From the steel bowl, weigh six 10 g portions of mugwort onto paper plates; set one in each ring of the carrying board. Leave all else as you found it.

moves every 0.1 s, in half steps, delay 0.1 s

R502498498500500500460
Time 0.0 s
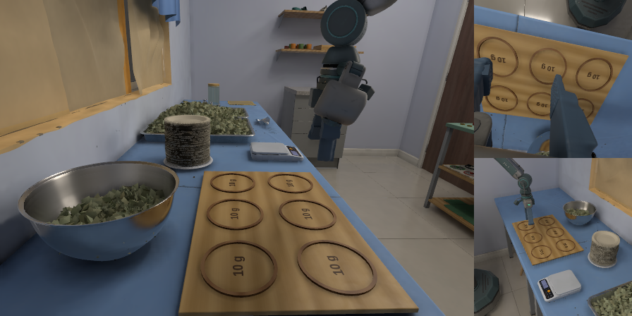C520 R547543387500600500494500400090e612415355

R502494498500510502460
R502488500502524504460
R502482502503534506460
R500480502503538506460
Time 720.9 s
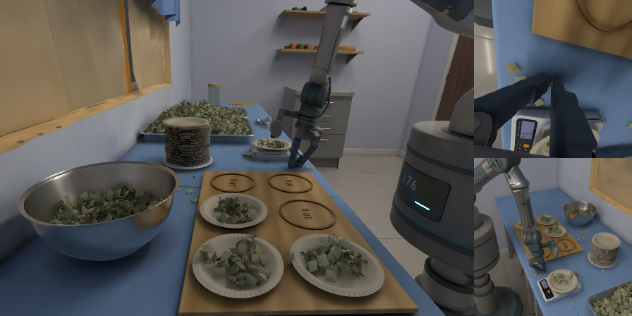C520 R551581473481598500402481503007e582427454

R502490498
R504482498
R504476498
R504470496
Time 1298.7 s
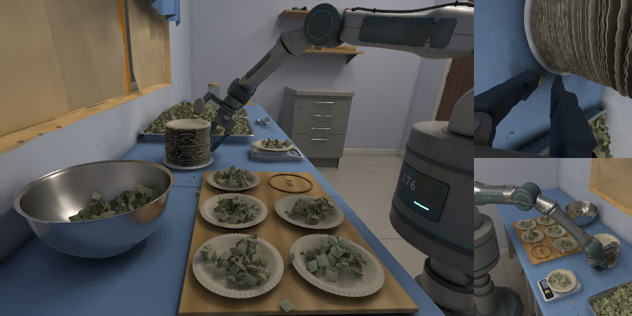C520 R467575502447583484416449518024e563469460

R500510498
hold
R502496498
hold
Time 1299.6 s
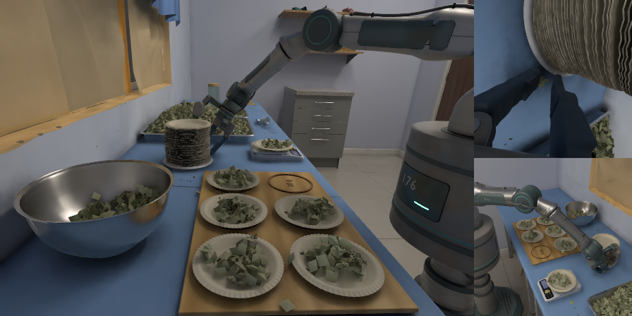C520 R466577502446583485416449518024e563472460

R506504498500500502488
R506508498
R506508498500500500497
R504506498500500498500
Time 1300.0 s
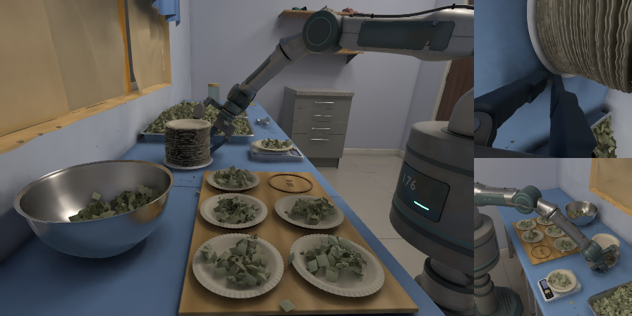C520 R467579502446583484416449518008e563473460

R506506498500500496500
R506506498502498496500
R504504498502498496500
R504504498
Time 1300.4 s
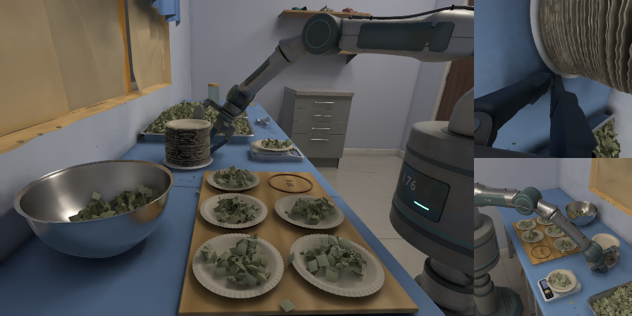C520 R467580502448584484415451517006e563475460

R502502498500500498504
R502502498500500500504
R502502498500500500504
hold
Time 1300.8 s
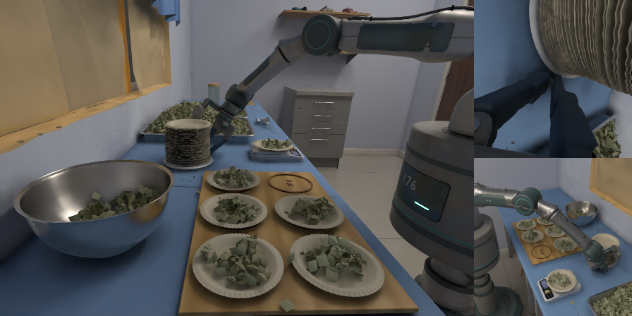C520 R467580502449585485414451517008e562475460

hold
hold
hold
R504504498498500500503
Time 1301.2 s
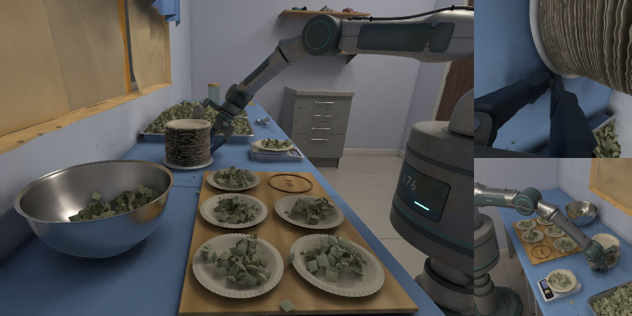C520 R467580502449585485414452517007e562475460

R504504498498500500503
R506504498500500500503
R506504498500500500503
R506502498500500500503
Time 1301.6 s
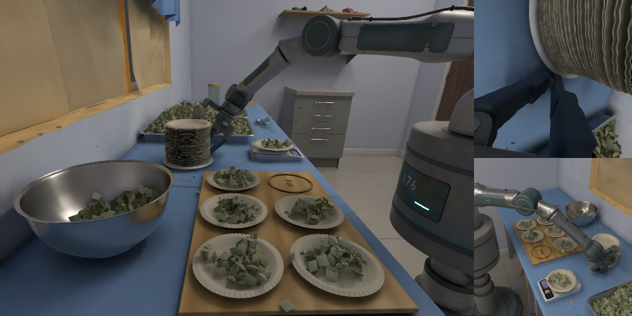C520 R467580502449585484414452517008e562476460

R508500495500500500503
R508498495500500500503
R508496495500500500503
R506494498500500500496
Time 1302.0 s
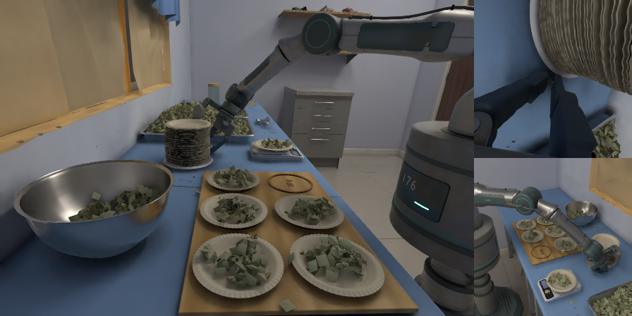C520 R468580502449585484414452517010e563475460

R506490498
R508484497
R514476499
R526468502
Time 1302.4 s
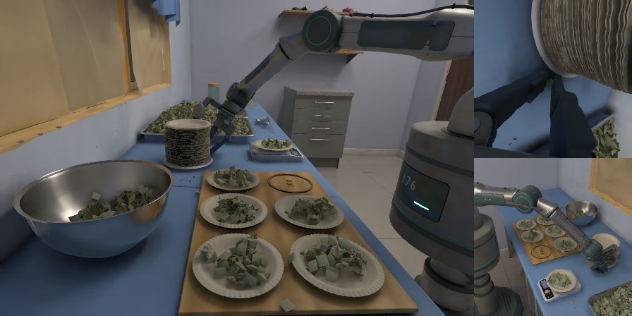C520 R469578502449585484414452517012e563473460

R535462507
R539458511
R535464509
R522478502
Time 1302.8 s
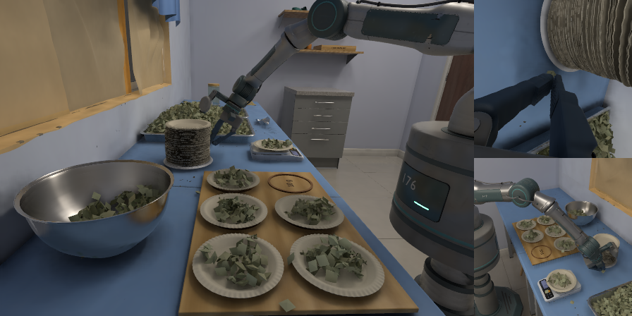C520 R475571504449585485414452517002e566464461

hold
R502496498
hold
hold
